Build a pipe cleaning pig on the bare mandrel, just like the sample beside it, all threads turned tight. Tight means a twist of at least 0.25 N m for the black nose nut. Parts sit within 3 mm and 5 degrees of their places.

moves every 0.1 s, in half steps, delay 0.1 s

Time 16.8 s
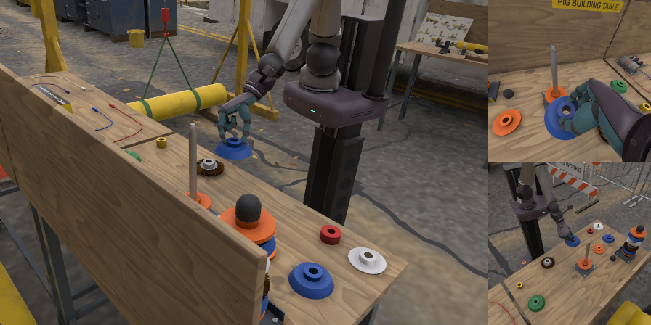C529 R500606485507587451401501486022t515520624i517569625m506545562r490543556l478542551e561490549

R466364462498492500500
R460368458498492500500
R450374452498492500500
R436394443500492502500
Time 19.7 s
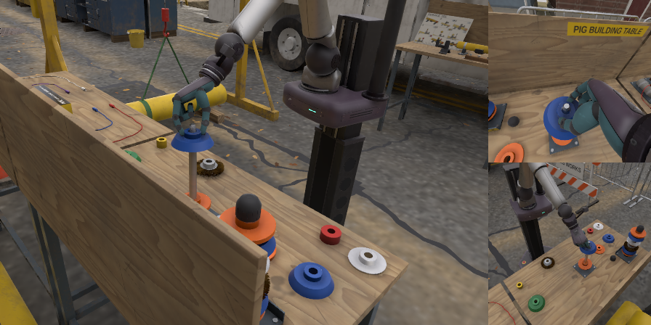C529 R475597463512587452403500476022t517520624i517569625m506545562r490543556l478542551e540496546

R502644504
R502642504
R502632504
R502608504
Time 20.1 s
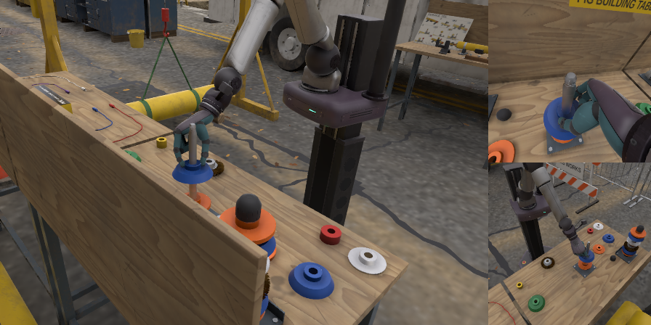C529 R475620463512587452403500476022t518520624i516569625m506545562r490543556l478542551e528506539

R500578504e465554466
R500546504e483534477
Re495518486
hold
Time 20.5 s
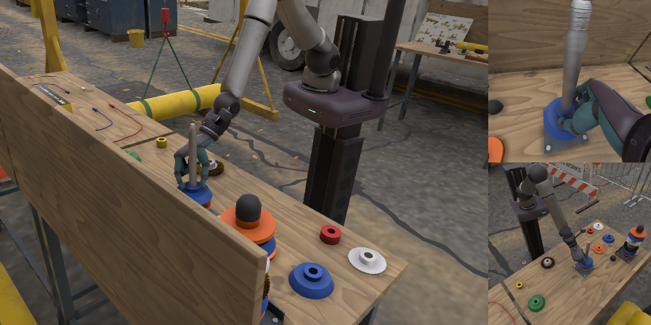C529 R475635463512587452403500476022t518520624i516569625m506545562r490543556l478542551e521516534

hold
hold
R500498504500500502500t501522495i502480494
R500496506t500507499i500493499
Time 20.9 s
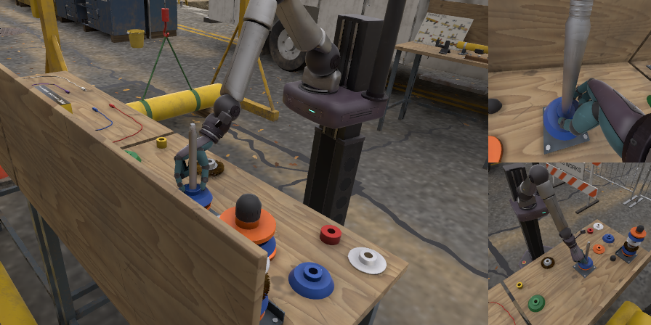C529 R475636463512587452403500476022t518519624i516569625m506545562r490543556l478542551e521517533

R499492514t500499500i500501500
R497486524500502500500t500497500i500503500
R492480550500504500500t500495500i501505500
R491476574500508500500t499485500i500518500m500499505r500498504l500498504
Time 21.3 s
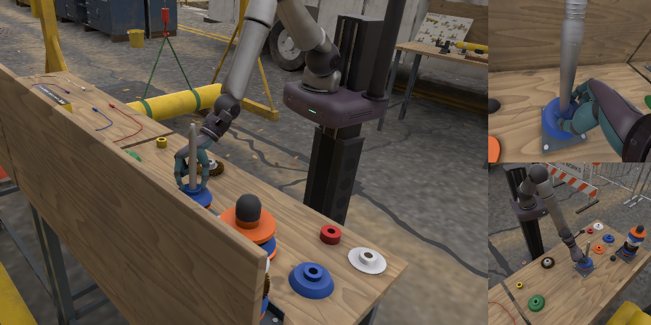C529 R474635466511587452403500477027t518516624i517572626m506545562r490543556l478542551e521515535

R493482604500514500500t498484500i499520500m500499506r500499503l500499503
R503488624500520500500t498489500m500500507r500498506l501498506
R512494637500524500500m500500506r500500504
R522498641500524500500t499500500i499501500m500500505r500500504l500500503
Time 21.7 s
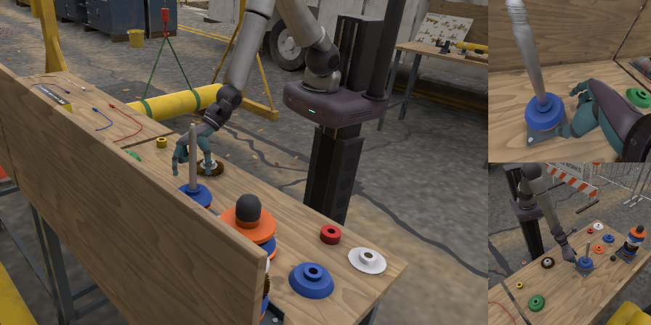C529 R473633481507587451401499484051t516501625i516591626m506544569r490541561l479539556e521511541

R524502643500526500500r500500502l500500502
R526506643500526500500m500500502r500500502l500500502
R526512643500526500500
R526516641500526500500r500500502
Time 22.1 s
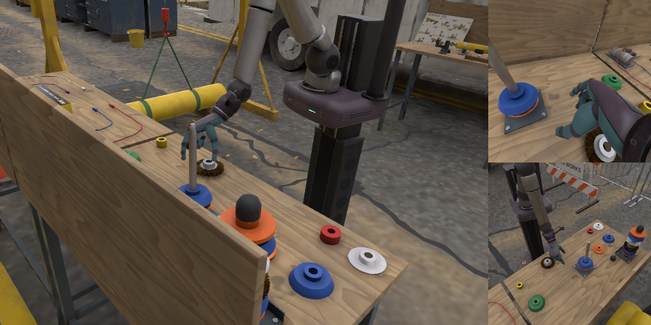C529 R477633505499587450400499500051t515502625i515592626m506544574r490541565l478539559e522506551

R526522637500524500500r500499501
R526528629500524500500r500499501
R521542607500518500500
R517556579500514500500
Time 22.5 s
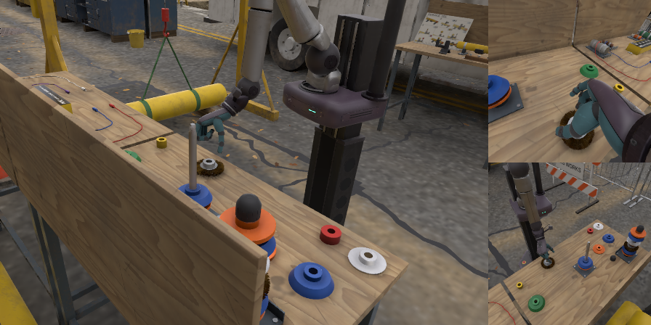C529 R480637524494587451401499512051t515502625i515592626m506544574r490540566l478539559e519506556

R510558548
R507552526
R503536512500502500500
R502522506
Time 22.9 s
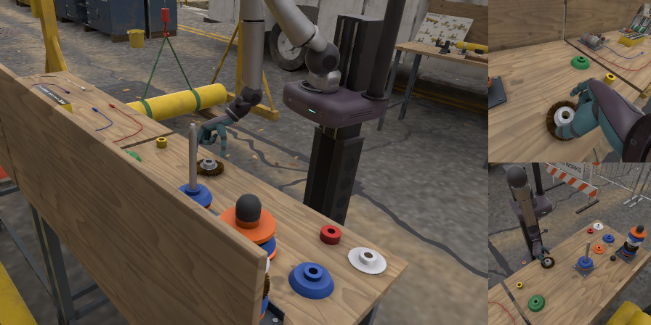C529 R481645531491587451401499516051t515502625i515592626m506544574r490540566l478539559e510514558

R502510502
hold
hold
hold
hold
